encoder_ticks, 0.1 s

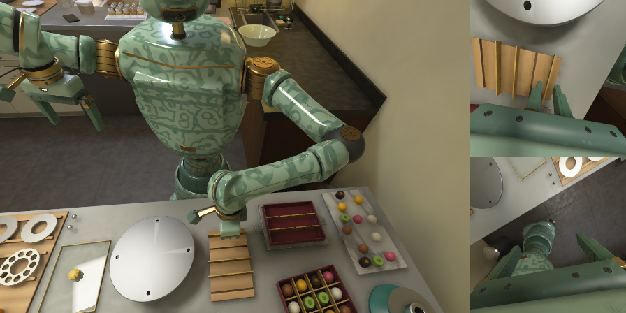R joints 136 52 -93 127 -97 119 -144, 343 -200 284, 0 1 -100, 0 -100 -1, 110. L joints 95 48 -95 113 -127 101 -42, 456 211 55, 0 0 -100, -97 -26 0, 22. Torso joints 287. Base. Camera 707 243 659, -66 -7 -75, -16 99 4
3598,2645,985,3493,947,3403,404,110,3132,2599,970,3329,604,3199,1575,22,287,0,0,2048

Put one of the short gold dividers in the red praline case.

3598,2644,985,3493,947,3403,404,110,3126,2598,969,3328,600,3193,1578,22,287,0,0,2048
